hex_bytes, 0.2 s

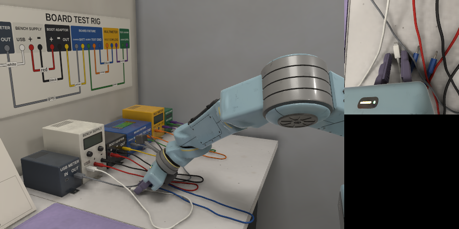R -82 378 736, -69 71 13, 18 0 98, 22. Base. Camera 393, 0 24 97, 100 0 0

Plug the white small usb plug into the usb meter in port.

7F780080D800800800FFF800800800
